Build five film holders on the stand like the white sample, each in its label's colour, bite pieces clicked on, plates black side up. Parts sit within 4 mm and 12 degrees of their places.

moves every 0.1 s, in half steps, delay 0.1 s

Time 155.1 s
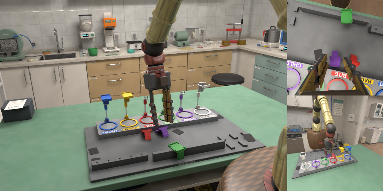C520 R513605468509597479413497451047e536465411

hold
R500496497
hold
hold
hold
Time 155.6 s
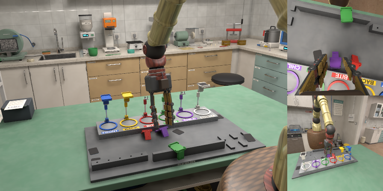C520 R513606468508597479413497451047e536466411

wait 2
R501506496501498499500
R503516494501496499500
R504522493
R505520494500498500483
R504512496
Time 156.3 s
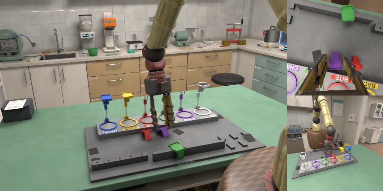C520 R513609467510597480414498449047e536468412

R503504497
R501498499
hold
hold
hold
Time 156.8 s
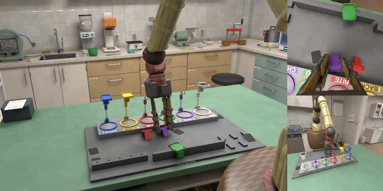C520 R514611467510597480414498449037e535469412

hold
R503498497500500500490
hold
hold
hold
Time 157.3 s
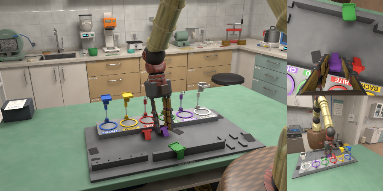C520 R514611467510597480414498449037e535469412

hold
hold
hold
R503486497500496500500
R504470496500494500500
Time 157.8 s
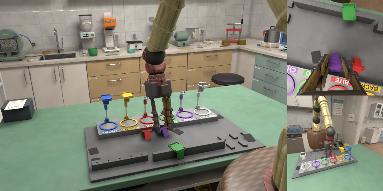C520 R514611467510597480414498448036e535468412

R504436501503488503500
R509412508504480504500
R513404518507464507500
R519416523507448507500
R521432528509440508500
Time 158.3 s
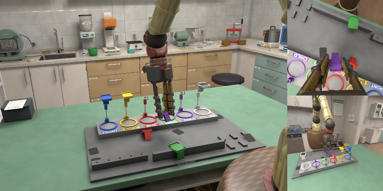C520 R516594469510599486426498433036e538458406

R520444532507438510500
R519454529506438511500
R519460529506440511500
R521464528505440513500
R519468526503440514500
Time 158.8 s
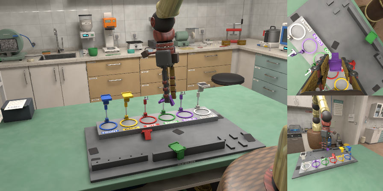C520 R520582476506600497471499404036e544450400

R521472528502438515500
R518476528500438514500
R519478526499438513500
R519480526498438514500
R519482526496440513500
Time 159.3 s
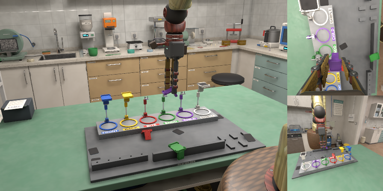C520 R526576484494600497530499405036e551449401

R519482526496440513500
R519486526495438512500
R519488523492438512500
R521488525490438510500
R518488525490438510500
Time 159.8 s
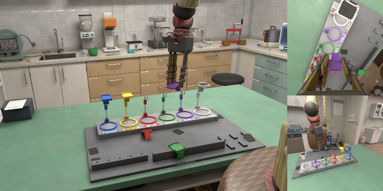C520 R530573492489598486575499434036e555455410

R518490525489438509500
R519492523489440506500
R519496523487440505500
R519498523487438505500
R519500523487438502500
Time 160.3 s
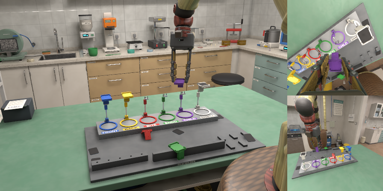C520 R535572498493596472597500476036e555465419

R519502523489440500500
R518508522489444500500
R516514518490452499500
R509520508494470497500
R503518500499486499500
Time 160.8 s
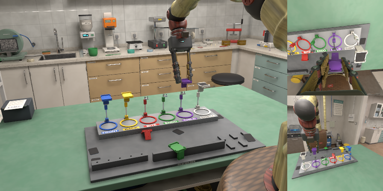C520 R539575505509592463597500525036e552484430

R500510494
hold
hold
hold
hold
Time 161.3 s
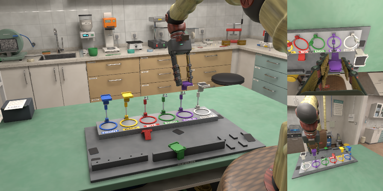C520 R540577504510592463596500526036e551485430

hold
hold
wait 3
R497496494
R496496493
hold
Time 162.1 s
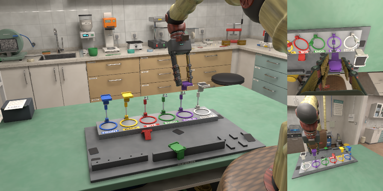C520 R539577504510592463597500526036e551485430

hold
hold
R498500496499500499500
R498502496
R498506496
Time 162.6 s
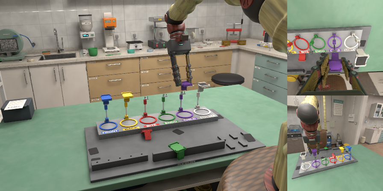C520 R539577504510592462597500526036e551486430

R500506494
R500506494
R500506494
hold
hold
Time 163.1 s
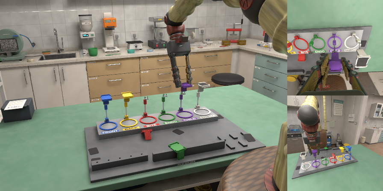C520 R539578504510592462596500526036e551486430

hold
hold
hold
R500496497
R500486497
R501486496
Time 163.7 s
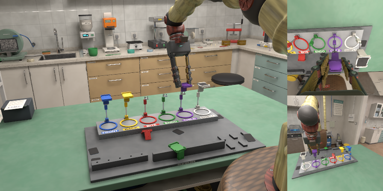C520 R539578504510592462596500526036e551487431

hold
R501494493
hold
hold
hold
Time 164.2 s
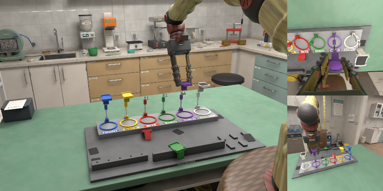C520 R539577504510592462597500526036e551485430

R500498492
R500500489
R500500489
R500500494
R500502497
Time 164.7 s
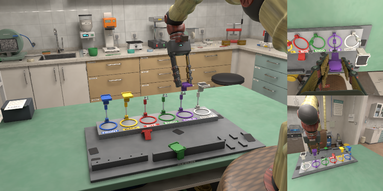C520 R539578503511592462597500526036e551484429

R500506497
R498506496
R500504494
R500500494
hold
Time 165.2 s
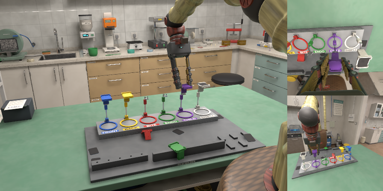C520 R539580503511592462597500526036e551485430

hold
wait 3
R497500503
R497504509
R497514506
R499522499
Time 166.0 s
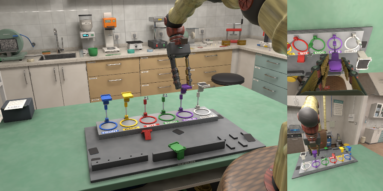C520 R539580505510592462596500526036e551488431

R500530494
R501538496
R500538497
R501534499
R501522499
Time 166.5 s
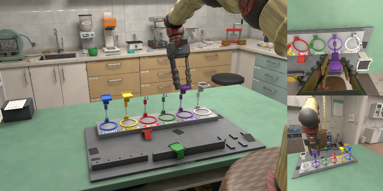C520 R538581505510592462596500526036e550492432

R503508497
R504496496
R503486494
R504484493
hold
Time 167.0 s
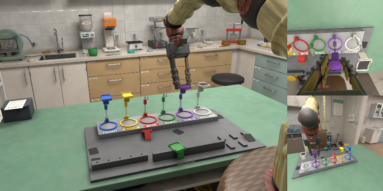C520 R538580505510591461596500526036e550489431

hold
hold
hold
hold
R503504491506500500500
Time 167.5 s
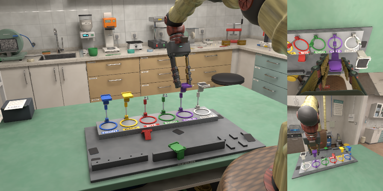C520 R539579505510592462596500526036e551487431

R504508484508500500510
R502506486507500501509
hold
R501498496501500499500
hold
